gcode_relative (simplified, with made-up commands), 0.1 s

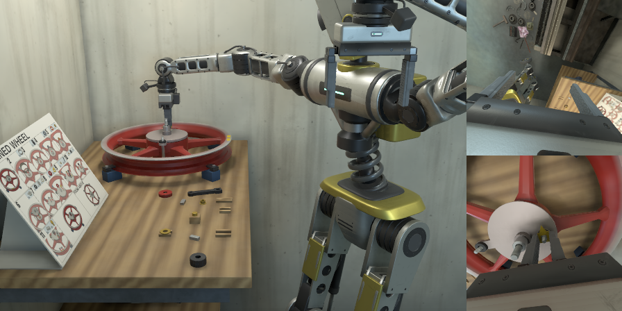R 270 -718 132, 0 0 -100, -50 -87 0, 21. L 340 350 433, 0 0 -100, 89 -46 0, 110. Base. Camera 930 961 616, -46 -83 -32, -87 49 -1

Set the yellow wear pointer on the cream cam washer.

T1 G91 G1 X0.0 Y0.0 Z-2.3 A0.0 B0.0 C0.0 S0.0
